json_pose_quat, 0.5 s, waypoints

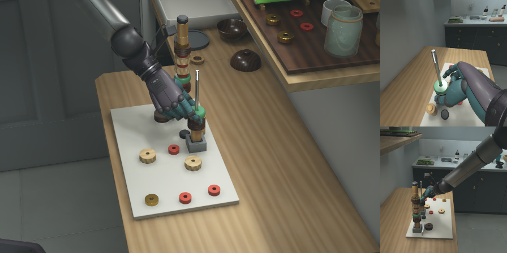R 643 143 129, 60 23 -76, 36 -93 0, 35, tips 15 12 124, 15 80 126, 6 44 68, -10 41 60, -22 40 55. Base. Camera 815 -1091 1061, -12 78 -62, 99 15 1
{"arm": {"position": [0.643, 0.143, 0.129], "rotation": [0.062, -0.923, -0.170, -0.338], "gripper": 0.035, "thumb": [0.015, 0.012, 0.124], "index": [0.015, 0.080, 0.126], "middle": [0.006, 0.044, 0.068], "ring": [-0.010, 0.041, 0.060], "little": [-0.022, 0.040, 0.055]}, "base": [0.000, 0.000, 0.000]}

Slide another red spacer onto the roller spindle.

{"arm": {"position": [0.619, 0.111, 0.125], "index": [0.015, 0.081, 0.126], "middle": [0.006, 0.044, 0.074], "ring": [-0.010, 0.041, 0.066], "little": [-0.021, 0.040, 0.059]}, "base": [-0.001, 0.000, 0.000]}
